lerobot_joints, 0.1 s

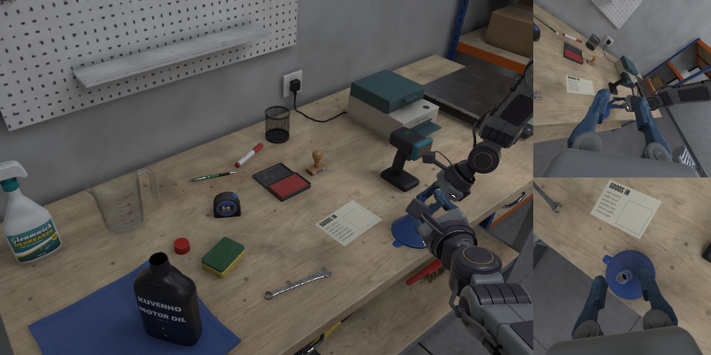R joints 114 7 -24 106 -36 22 -30, 432 -306 101, 54 14 -83, 25 -97 0, 44. L joints 93 37 69 108 -10 4 118, 446 -40 315, 40 -90 -16, -75 -42 51, 34. Torso joints 649. Base. Camera 498 617 846, 28 -74 -62, -94 -35 -1
{"right_j1.pos": 113.6, "right_j2.pos": 7.4, "right_j3.pos": -24.5, "right_j4.pos": 106.3, "right_j5.pos": -36.0, "right_j6.pos": 21.6, "right_j7.pos": -30.3, "right_grip.pos": 60, "left_j1.pos": 92.9, "left_j2.pos": 37.0, "left_j3.pos": 69.2, "left_j4.pos": 107.9, "left_j5.pos": -9.7, "left_j6.pos": 4.1, "left_j7.pos": 118.1, "left_grip.pos": 47, "t1.pos": 649.3, "forward.pos": 0.0, "left.pos": 0.0, "turn_left.pos": 0.0}

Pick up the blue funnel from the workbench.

{"right_j1.pos": 113.6, "right_j2.pos": 7.3, "right_j3.pos": -24.5, "right_j4.pos": 106.3, "right_j5.pos": -36.0, "right_j6.pos": 21.6, "right_j7.pos": -30.3, "right_grip.pos": 5, "left_j1.pos": 92.9, "left_j2.pos": 37.0, "left_j3.pos": 69.2, "left_j4.pos": 107.9, "left_j5.pos": -9.7, "left_j6.pos": 4.1, "left_j7.pos": 118.1, "left_grip.pos": 47, "t1.pos": 649.3, "forward.pos": 0.1, "left.pos": -0.1, "turn_left.pos": 0.0}
